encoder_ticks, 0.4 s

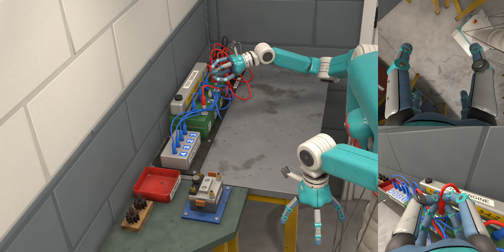R joints 13 55 8 107 61 -38 134, 573 -442 1003, 94 25 -21, 3 -72 -70, 13, tips 0 -10 122, 12 0 122, 0 17 122, -15 0 122. L joints 118 97 -109 132 -71 78 -39, 328 346 984, 0 -1 -100, -1 -100 1, 126, tips 0 73 123, 73 0 123, 0 -73 123, -73 0 123. Torso joints 387. Base. Camera 528 1243 1881, 8 -83 -55, -100 -4 -9
2191,2675,2144,3270,2741,1615,3577,13,0,-10,122,12,0,122,0,17,122,-15,0,122,3393,3152,813,3555,1237,2939,1610,126,0,73,123,73,0,123,0,-73,123,-73,0,123,387,0,0,2048

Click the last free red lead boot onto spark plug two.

2208,2614,2105,3229,2708,1695,3529,0,0,10,108,-16,0,101,0,-12,103,14,0,102,3393,3152,812,3554,1237,2939,1609,126,0,73,123,73,0,123,0,-73,123,-73,0,123,387,0,0,2048
